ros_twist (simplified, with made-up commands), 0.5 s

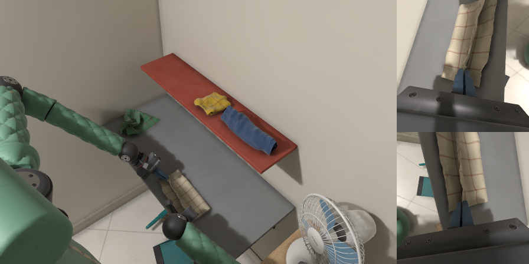R 525 183 30, 51 35 -79, 83 5 56, 2. L 544 412 29, 50 -53 -69, -82 -2 -58, 2. Base. Camera 208 -330 1164, 39 57 -72, 82 -57 0

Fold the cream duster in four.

right_twist: {linear: {x: 0.000, y: 0.000, z: 0.000}, angular: {x: 0.00, y: 0.00, z: 0.00}}
right_gripper: {position: 0.000}
left_twist: {linear: {x: 0.001, y: -0.002, z: -0.003}, angular: {x: 0.00, y: 0.00, z: 0.00}}
left_gripper: {position: 0.002}
cmd_vel: {linear: {x: 0.000, y: 0.000}, angular: {z: 0.000}}
